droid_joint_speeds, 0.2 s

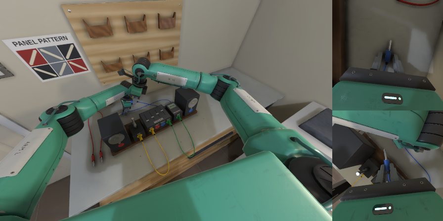R joints 78 22 -75 92 -100 81 -3, 622 19 203, 11 32 -94, 95 -33 -1, 14. L joints 77 5 -97 44 -106 91 143, 736 124 15, -7 33 -94, 98 20 -1, 32. Torso joints 646. Base. Camera 133 -22 635, 64 -18 -75, -28 -96 0

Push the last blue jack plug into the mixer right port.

[0.00, 0.00, 0.00, 0.00, 0.00, 0.00, 0.00, 1.00, 0.01, 0.02, -0.01, 0.05, 0.00, 0.01, 0.00, 1.00, 0.000, 0.000, 0.000, 0.00]
